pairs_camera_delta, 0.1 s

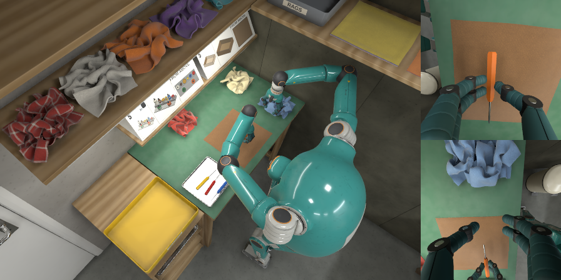R 325 -170 1592, -2 51 86, 79 54 -30, 39, tips 0 -29 145, 12 28 147, -12 28 147. L 178 -12 1581, -1 51 86, -80 -53 30, 11, tips 0 14 145, 12 -14 146, -12 -14 146. Base. Camera 1422, 1 -51 -86

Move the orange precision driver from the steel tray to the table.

R: position x=+0 y=+0 z=+0 grip=+1 thumb thumb_x=+0 thumb_y=+0 thumb_z=+0 index index_x=+0 index_y=+0 index_z=+0 middle middle_x=+0 middle_y=+0 middle_z=+0 | L: position x=+16 y=-2 z=+28 rotation rx=-0.1 ry=+0.2 rz=+0.7 grip=-11 thumb thumb_x=+0 thumb_y=-11 thumb_z=-5 index index_x=+0 index_y=+8 index_z=-3 middle middle_x=+0 middle_y=+8 middle_z=-3 | base forward=+0 left=+0 turn_left=+0.0
